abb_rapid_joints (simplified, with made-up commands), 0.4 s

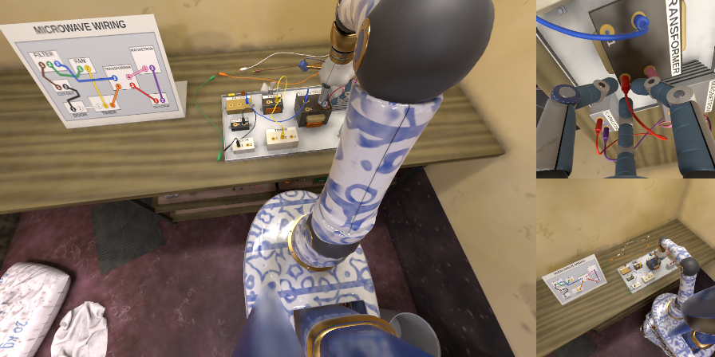R joints -4 12 -19 107 0 59 33, 463 -103 966, 4 -7 -100, 68 -73 8, 18, tips 0 -18 146, 14 8 146, -14 8 146. Torso joints 455. Base. Head -7 66. Camera -1 144 1456, 41 -5 -91, -12 -99 0
MoveAbsJ [-4.0,11.7,-18.5,107.2,0.3,58.7,33.1], v10, fine, tool0;
g_MoveTo 17.6;
Set_thumb [0.0,-18.3,146.1];
Set_index [13.6,8.2,145.7];
Set_middle [-13.9,8.4,145.6];
Set_torso [454.5];
Set_base [0.0,0.0,0.0];
Set_head [-6.9,65.9];

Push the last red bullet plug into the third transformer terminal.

MoveAbsJ [-4.0,11.7,-18.5,107.1,0.3,58.8,33.1], v10, fine, tool0;
g_MoveTo 33.0;
Set_thumb [0.0,-23.3,146.5];
Set_index [22.7,13.3,146.5];
Set_middle [-20.3,11.7,146.3];
Set_base [0.1,0.1,0.0];
